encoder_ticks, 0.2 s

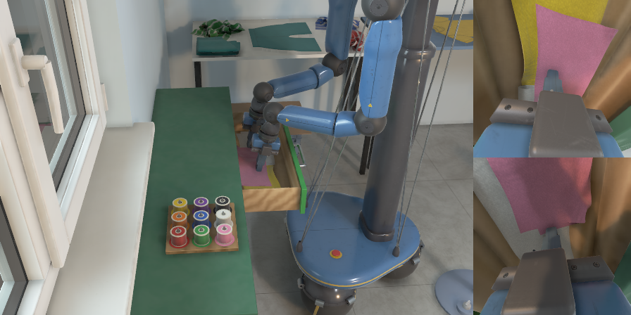R joints -24 -7 96 -5 -78 -65, 406 -89 654, 21 -1 -98, 98 -1 21, 0. L joints -29 -9 97 -6 -78 119, 388 72 654, 21 0 -98, 98 -1 21, 0. Torso joints 618. Base. Camera 565 1553 1682, -5 -83 -55, -100 7 0
1770,1967,3136,1987,1164,1314,0,1721,1949,3154,1981,1161,3400,0,618,0,0,2048

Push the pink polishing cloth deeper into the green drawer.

1770,1967,3133,1987,1166,1314,0,1724,1958,3144,1981,1164,3397,0,618,0,0,2048
